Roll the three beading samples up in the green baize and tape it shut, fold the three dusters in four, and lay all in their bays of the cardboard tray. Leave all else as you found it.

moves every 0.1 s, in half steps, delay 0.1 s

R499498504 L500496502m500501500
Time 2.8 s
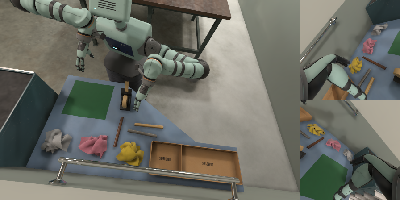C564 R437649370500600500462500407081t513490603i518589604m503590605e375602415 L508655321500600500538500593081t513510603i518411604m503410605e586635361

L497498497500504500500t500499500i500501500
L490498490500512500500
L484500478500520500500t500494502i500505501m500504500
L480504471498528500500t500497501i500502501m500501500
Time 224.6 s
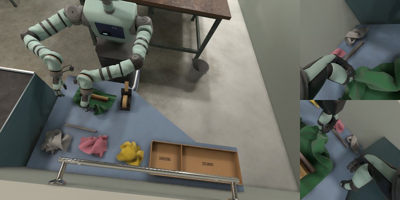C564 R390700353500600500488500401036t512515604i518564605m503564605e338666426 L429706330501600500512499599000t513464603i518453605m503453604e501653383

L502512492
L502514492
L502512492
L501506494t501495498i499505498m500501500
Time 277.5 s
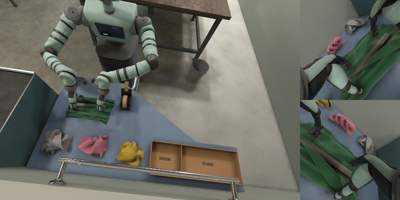C564 R411713341508599508484509402081t513493604i518586605m503589605e360682413 L448712338494600506516495599061t512498605i518424605m503424605e524651383

R505486505479492501500t500503500i500497500m500497500 L503490505481492504500
R502488500483496502500t500503501i500499500m500501500 L500492498487496503500
R500492498485498503500t500508501i500497501m500499500 L499494496489500502500
R501494496487500501500t500503500i500497500m500496500 L499494494492500500500
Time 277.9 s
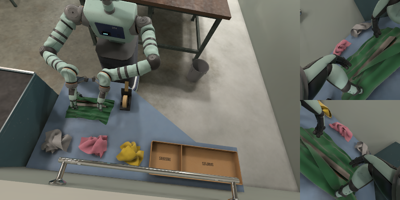C564 R411711340506600494488494401077t513496605i518584605m504586606e357684416 L448711338492599493512508599062t512498605i518424605m503423605e526651383

R499494494490500500500t500503500i500496500 L502494492494500501500
R499494494494500501500t500501499m500495500 L500494492496500501500
R499494494i500498500m500495500 L500496492
R499494494t500503500i500499500m500499500 L500496492498500500500
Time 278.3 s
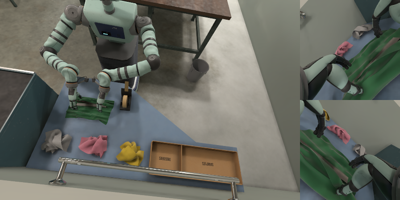C564 R411710338506599487488488401068t513500605i518580606m504581605e357685417 L448710335491599489512512599062t512498605i518424605m503423605e526651383

R499496494498500500500t500502500m500498500 L500494492
R500496492t500503500i500501500m500499500 L500494492
R500494492t500507500i500497500m500497500 L500494492498500500500
R500494492498500502500t500501500i500499500m500500499 L500494492
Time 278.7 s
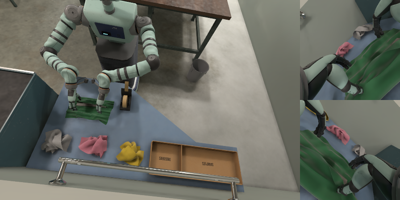C564 R411710336506599487488487401063t513503604i518579606m504578605e357685416 L448710333492599488512513598062t512498605i518424605m503423605e525651383

R500496492t500498500m500499500 L500496492
R500496492i500499500 L500496492
R500496492 L499496494
R500496492 L499496494
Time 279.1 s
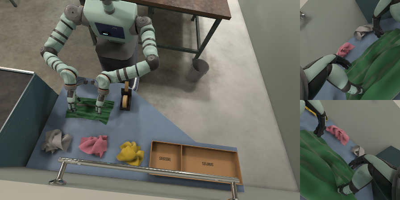C564 R410709334505599486488487402062t513503605i518577606m504577605e358684415 L448709331492599488512513598062t512498605i518424605m503423605e524652383

R500496492 L499496494
R498496489 L499496494
R500496490 L499496494
R500496492 L499498494
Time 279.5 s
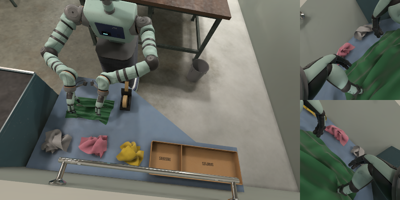C564 R410709331505599486488487402062t513502605i518577606m504577605e359683414 L447709329492599488512513598062t512498605i518424605m503423605e523652383

R498498491 L499498494
R500498492 L499498496
R500498492 L501498496
R499500494 L501498494
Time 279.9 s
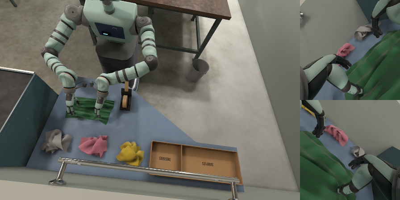C564 R410710329505599486488487402062t513502604i518577606m504577605e360683413 L447709327492599488512513598062t512498605i518424605m503423605e522652382

R499500496 L501498496
R500498498
hold
hold
Ri500502500 Lm500501500
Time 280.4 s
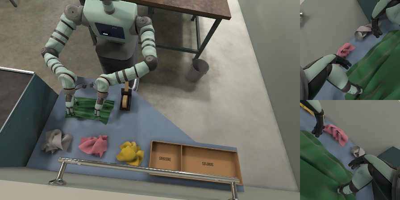C564 R410710327505599486488486402062t513502604i518577606m504577605e361683412 L447710326492599488512513598062t512498605i518424605m503423605e522653382

R496496507t500502500i500501500 L502496502t500498500i500502500
R493496513t500506500i500498500m500498500 L502494502t501494500i500505500m500503500
R486496515t500501500 L503492503498500502500t501500500i500501500m500501500
R480496514t500501500i500497500m500497500 L503490503t500496500i500503500m500503500
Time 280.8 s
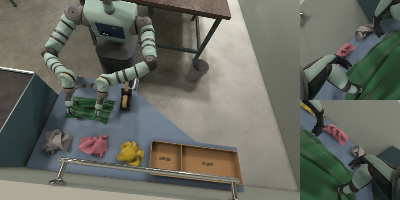C564 R409710329505599486488486402058t513505605i518576606m504576605e360683413 L447709326492599487512514598056t513495605i518427605m503425605e522653382

R475498509i500497500 L504490501502500500500t500499500i500501500
R470500506502502500500t500504500i500500499m500499500 L505490497504500499500t500497500i500503500m500501500
R469500503t500502500m500498500 L506490493505500497500t500499500m500502500
R475498501503500503500t500503500i500496500m500495500 L508490492503500497500t500498500i500502500m500501500
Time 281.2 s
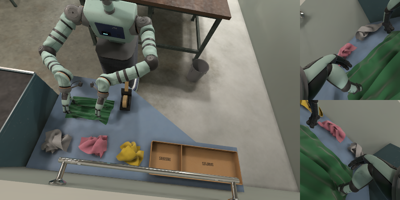C564 R402711330505599486488487402055t513507605i518574605m504574605e356683416 L448708325492599489512512599053t513493605i518429605m503427605e523652382

R487494495505500503500t500502500i500497500m500499500 L508492490503500497500t500493500i500505500m500503500
R496490491505500503500t500507500i500494501m500498500 L509494486505500497500t500496500m500504500
R499488487507500504500t500504500i500496500m500496500 L510496484505500495500t500496500m500505500
R499486485507500504500t500502500i500498500m500498500 L512496482505500495500t500496500i500504500m500505500e484496498
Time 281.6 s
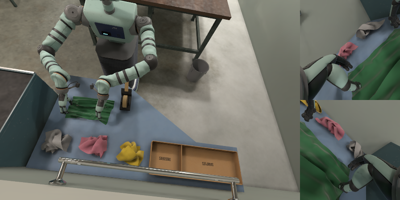C564 R399710329503600490488491401047t513511605i518570606m504571605e356682415 L450707322495600492512508599044t513489605i518433605m503431605e522651382

R500488484508500502500t500506499i500495499m500496499 L513498480505500497500i500503500m500505500
R502492484508500502500t500504500i500496500m500496500 L510500482505498497500m500501500
R506498483505500503500t500504500i500495500m500495500 L508504483505498497500t500493499i500505499m500502500
R510500484506500501500t500503500i500495500m500495500 L508508483505500497500t500497500i500503500m500504500
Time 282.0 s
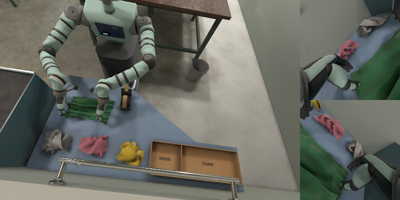C564 R399709325501600497488497401037t513516604i518565605m504566605e360678411 L452708317498600497512504599037t513485605i518437605m503435605e519650382

R509502488t500499500i500499500m499500500 L507508487505500497500t500497499i500502500m500502500
R506500491502500500500t500504500i500497500m500499500 L506504493t499500500m500501500
R502498498t500501500i500499500m500498500 L502500498t500498500i500501500
R502496502t500503500i500498500m500498500 L502498500500500500500t500493499i500504499m500502499
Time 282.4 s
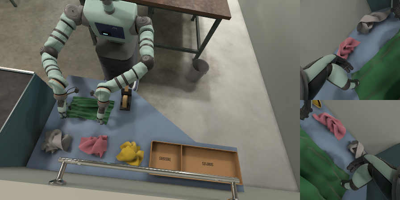C564 R401710322501600500488500401032t513518604i518561605m503563605e364677408 L453710314499600499512501599030t513482604i518439605m504437605e516652382

Rt500508498i500494499m500496499 Lt500499500i500501500m500501500
Rt500499500i501500500m500499500 Lt500502500i500499500m500501500
Ri500502500 Lm500501501
R502502502 L501502504
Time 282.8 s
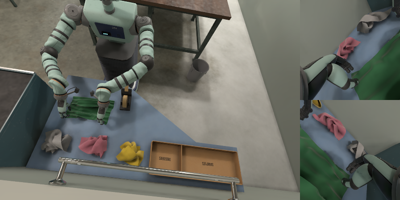C564 R401710322501600500488500401026t513521604i518559605m503560605e364677408 L453710314499600500512500599028t513480604i518440605m504439605e516652382

R500508502 L503506505
R499512504 L503510505
R499512504 L503514505
R500512502 L503514505
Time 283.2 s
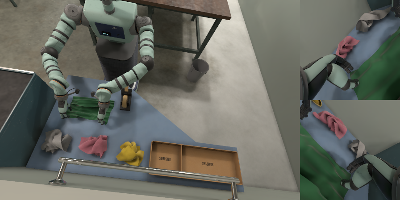C564 R401712322501600500488500401030t513518604i518561605m503561605e364678409 L454712315499600500512500599029t513481604i518440605m504439605e517653382

R502512502 L501510504
R502506502 L502506502
R502502502 L502504502
hold
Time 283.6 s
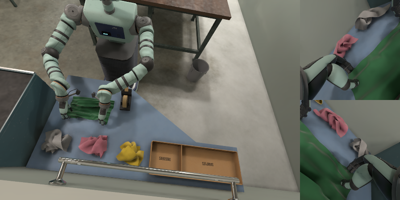C564 R401715322501600500488500401030t513518604i518561605m503561605e365679409 L454715315499600500512500599029t513481604i518440605m504440605e516655382

hold
R499496504
hold
hold
R502498502 L502498502
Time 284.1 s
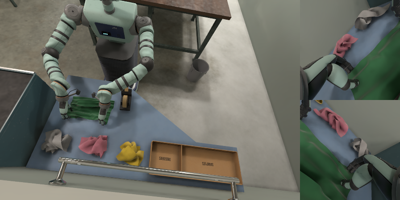C564 R401715322501600500488500401030t513518604i518561605m503561605e364680409 L454715315499600500512500599029t513481604i518440605m504440605e516655382

R502500502 L502500502
L501502504
L499502504
R502498502
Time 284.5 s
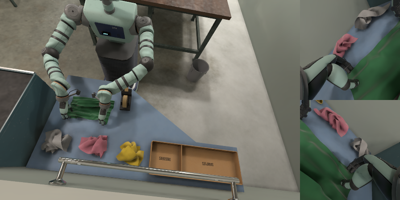C564 R401716322501600500488500401030t513518604i518561605m503561605e365680409 L454716315499600499512501599029t513481604i518440605m504440605e516656382

R500500502t500502500i500498500m500498500 L502502502t500499500i500502500m500502500
R500500502t500504500m500499500 L501502504t500497500i500501500m500501500
R501500504t500509498i500495499m500497499 Lt501492499i500504500m500503500
Rt501514497i500492498m500496499 L501502504t501487498i500507499m500504499
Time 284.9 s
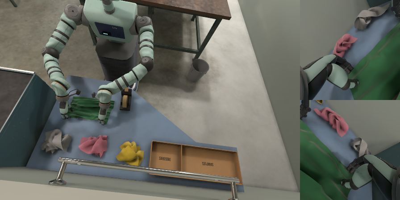C564 R401716322501600500488500401027t513520604i518559605m503560605e365680409 L454716315499600499512501599026t513480604i518441605m504441605e516656382

R501500504t501512497m500496499 L503502505t501488497i500507498m500505499
R501500506t501508498i500495499m500496500 L503500507t501490497i500507498m500505499
R501498506t500504499i500497500
R501498506t500503500i500497500m500497500 L501500506i500503500m500503500
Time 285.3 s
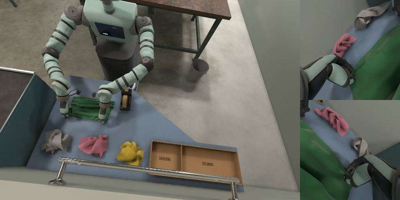C564 R401716323501600500488500401008t514533601i518552603m504555604e364680410 L454716316499600499512501599006t514467601i518449603m504446604e517656382

R501498506t500503500i500497500 L503500507t500498500i500502500
R500500508t500503500i500497500m500497500 L503500507i500502500
Rt500503499i500497499m500497500 L502500509t500498500i500502500m500502500
R503500507t500503499i500497499m500497500 L502500509t500498500i500502500
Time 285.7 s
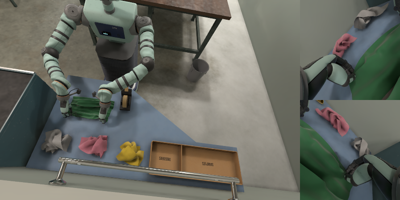C564 R401716324501600500488500401002t514536601i518549603m504551603e364681410 L454716316499600499512501599002t514465601i518451603m504449603e517656382

R502500509t500503499i500497499 L503502507t500497500i500503500
Rt500503499 Lm500502500
Rt500504499i500496499m500499500 Lt500496499i500503499m500502500
Li499504499m500503500
Lt500496499
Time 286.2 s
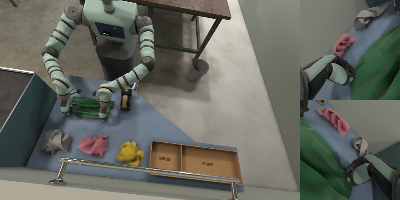C564 R401716325501600500488500401000t514536601i518548603m504549603e363681411 L454716317499600499512501599000t514464602i518452604m504452604e518655382

Rm500499500
Lt500495499i500505499m500502500
Rt500504499i499495499 Lt500494498
Rm500499500
Li500506498m500502499
Rt500505498m500498500
Rt500506498i500495498
hold
R500498502 L502502502
R500494502502500502500i500494499 L502498502
R500490500 L501492504502500498500
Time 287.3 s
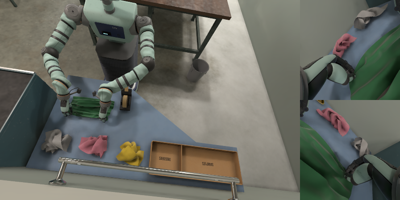C564 R401716325501600500488500401000t514536602i518548604m504547604e363681411 L454716317499600499512501599000t514464602i518453604m503453604e518655382

R502482502m500498500 L501486504
R501476506t501506498i499494498 L503478507
R500472508498502502500t501506498m500498500 L504472509496500499500m500501500
R502470511494502501500i499493498 L505470513494500499500t500493498
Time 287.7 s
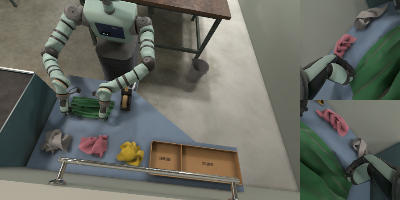C564 R401713325500600500488500401000t513537602i518547605m504546604e363680410 L454714318500600500512500599000t514464602i518453604m504454603e519654382

R503468513494500501500t501507498 L506470520494500501500
R502470517494500501500i500492497m500499499 L505468524494500501500i499506498m500501500
R502470519494500501500 L505468526494500501500i499507498m500502500
R503472523494500501500m500498500 L504472528496500501500t500493497
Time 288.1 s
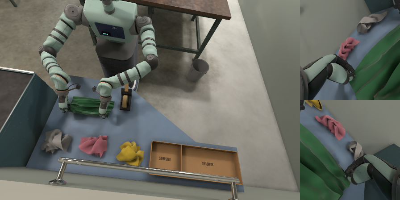C564 R401707327499600495487495401000t512538602i517547605m504545604e360678411 L455707321500600495512505599000t514463603i518452605m503455604e523650383

R505472526494500501500t501506498 L506474530496500501500i500508497
R503476523496500501500 L506478528496500501500t501492497
R502486517t500498502i500498501m500498501 L502486519
Rm500497501
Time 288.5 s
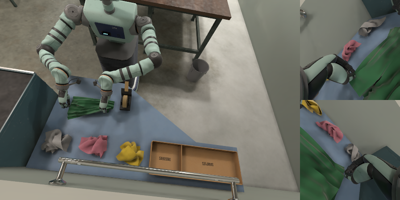C564 R402702332498600491488491401000t512539602i518545604m503544604e357678413 L456702327499600491512509599000t514463603i518453605m503456604e528647384

Ri500497501
Rt501502500i499497499m500499500
Rt501504499i499496498m500499499 L502496502
Rm500498499
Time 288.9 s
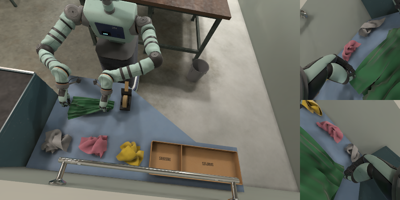C564 R402701332498600491488491401000t512536604i518544606m503542605e356678413 L456702327499600491512509599000t514463603i518453605m503456604e528646384

R502494500t501503499i500497499m500499499 L501492506498500500500
R501492494502500500500t501501500i500498500m500500499 L499486514
R503492486504500499500t500494500i500504500m500506500 L500480520497500497500
R506490481504500499500 L500478527495500497500
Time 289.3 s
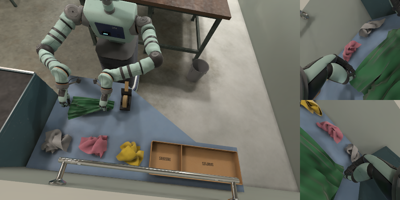C564 R402701332498600492488492401000t512536604i518544606m503542605e357677413 L456700329499600490512510599000t514463603i518453605m503456604e529645384

R508490481506500499500t500494500i500504500m500506501 L499482531495500497500
R508494481506498499500t500495500i500504500m500504500 L499488531495500497500m500501500
R508496481506498499500t500495500i500505500m500505500 L501496533
R508496481506500499500t501496500i500505500 L500502535496500499500
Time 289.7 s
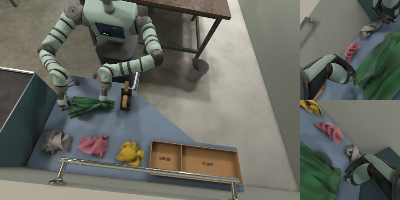C564 R403700327499600497488497401006t512530604i518549606m503549605e362675409 L456697334502599486512514598000t514463603i518453605m503456604e530643384

R510496482506500499500t501495500i500505500m500504500 L499504533i499508497
R510496484504500499500i500504500m500504500 L501506533497498497500
R509496488504500499500t500495500i500504500m500505500 L501512533
R508496490506500499500i500504500m500504500 L499516531
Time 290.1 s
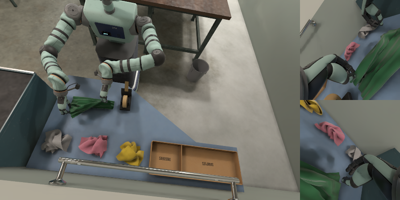C564 R405700322500600502488502401017t513525604i518554605m503554605e367673406 L456699341503598483512517598000t514463603i517452605m503457604e530643384

R510498490506500499500t500495500i500505500m500505500 L500522529
R510500490504502499500 L503528525
R508500493504500499500t500495500i500504500m500504500 L501528521
R505498497t500494500i500505500m500505500 L500522516
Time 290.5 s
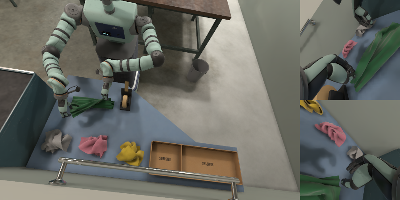C564 R407700320501600507488507401027t513520604i518560605m503560605e372670403 L456704347503598482511517598000t513463603i517452605m503457604e530645384

R502498498502500500500 L499512512
hold
hold
hold
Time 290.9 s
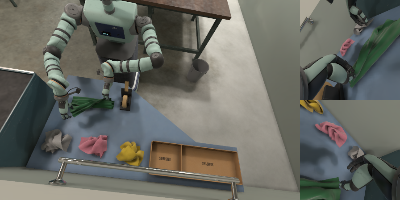C564 R408701319501600509488509401037t513514604i518564605m503564605e374669402 L456708350503598483512517598000t513463603i517452605m503457604e530648384

R498500508496494499500
R497506514494486499500t500501500i500499500
R494512517494478501500
R492516519494474501500
